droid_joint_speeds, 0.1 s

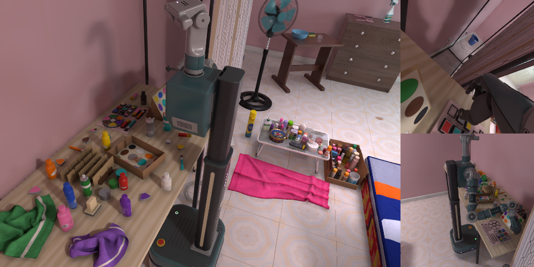R joints -24 39 38 115 10 -102 61, 268 -564 97, -13 -1 -99, 9 -100 -1, 23, tips 15 20 125, 15 73 126, 6 43 74, -10 40 66, -22 39 59. Torso joints 700. Base. Camera -274 928 988, 22 -76 -61, -94 -34 9

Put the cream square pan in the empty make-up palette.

[0.33, 0.40, -0.13, -0.11, 0.41, 0.13, -0.42, 0.75, 0.000, 0.000, 0.000, 0.000, 0.000, 0.000, 0.000, 0.000, 0.000, 0.000, 0.000, 0.000, 0.000, 0.000, 0.000, 0.003, 0.000, 0.000, 0.00]
